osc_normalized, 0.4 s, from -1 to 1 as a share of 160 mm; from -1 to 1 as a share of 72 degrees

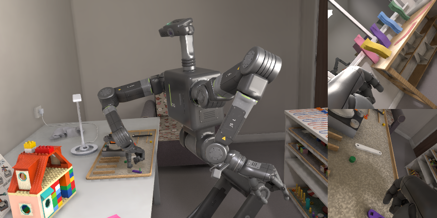R 277 -128 35, 0 0 -100, -75 -66 0, 14, tips 17 26 106, 17 67 107, 6 43 74, -10 40 66, -21 39 60. L 47 623 169, -38 25 -89, 52 -74 -42, 35, tips 15 -12 124, 15 -81 125, 7 -44 74, -10 -41 66, -22 -39 60. Base. Camera 665 1323 696, -35 -90 -24, -92 38 -7

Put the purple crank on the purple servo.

[-0.005, 0.002, -0.098, -0.001, 0.000, -0.006, 0.71, 0.000, 0.000, 0.000, 0.000, 0.000, 0.000, 0.000, 0.000, 0.000, 0.000, 0.000, 0.000, 0.000, 0.000, 0.000, 0.000, 0.000, 0.000, 0.000, 0.000, 0.000, 0.26, 0.000, 0.000, 0.000, 0.000, 0.000, 0.000, 0.000, 0.000, 0.000, 0.000, 0.000, 0.000, 0.000, 0.000, 0.000, 0.000, 0.000, 0.000]
